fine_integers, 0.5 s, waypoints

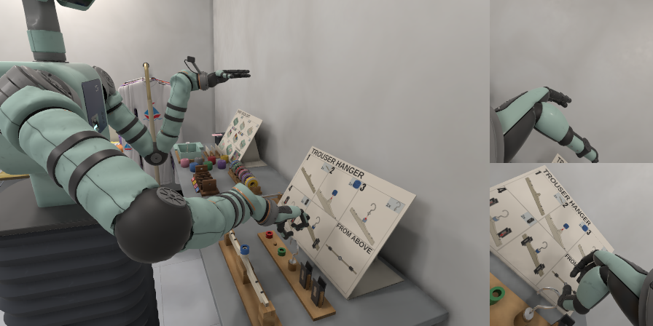R 543 -225 127, 42 0 -91, 91 2 42, 9, tips 14 24 90, 15 54 91, 5 36 62. L 490 177 508, 64 -77 5, -76 -64 -10, 81, tips 13 10 103, 18 -89 104, 3 -89 105. Base. Camera 233 -756 539, 27 90 -34, 96 -28 2
54314,-22503,12659,19649,20029,4339,896,1411,2363,9016,1469,5393,9094,521,3646,6211,48978,17693,50837,16325,-8727,18016,8060,1268,1027,10333,1784,-8897,10428,340,-8946,10526,0,0,0

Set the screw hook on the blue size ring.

54215,-22500,11447,19518,20057,4499,680,1509,2424,9027,1470,5266,9169,522,3751,6231,48976,17686,50839,16317,-8739,18030,8060,1267,1025,10334,1785,-8896,10429,340,-8945,10527,6,19,0
